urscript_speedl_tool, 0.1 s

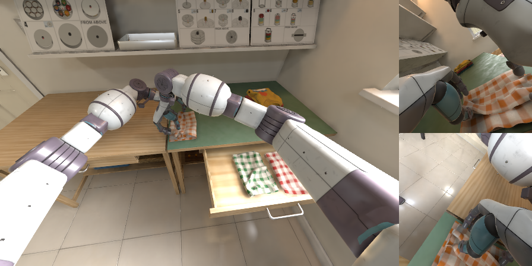R -140 488 503, 41 91 5, -91 41 -10, 34, tips 21 31 153, 30 85 154, 6 86 154. L -124 489 662, 40 91 10, -89 42 -20, 35, tips 21 -31 153, 30 -85 154, 5 -86 154. Base. Head -9 46. Camera 1323, 0 72 70, 100 0 0

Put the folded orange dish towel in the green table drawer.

speedl(in_tool([0.000, 0.000, 0.000, 0.00, 0.00, 0.00]), a=5) # right
rq_move(176) # right
set_thumb([0.000, 0.000, 0.000]) # right
set_index([0.000, 0.000, 0.000]) # right
set_middle([0.000, 0.000, 0.000]) # right
speedl(in_tool([0.000, 0.000, 0.000, 0.00, 0.00, 0.00]), a=5) # left
rq_move(177) # left
set_thumb([0.000, 0.000, 0.000]) # left
set_index([0.000, 0.000, 0.000]) # left
set_middle([0.000, 0.000, 0.000]) # left
set_base([0.000, 0.000, 0.00])
set_head([0.00, 0.00])
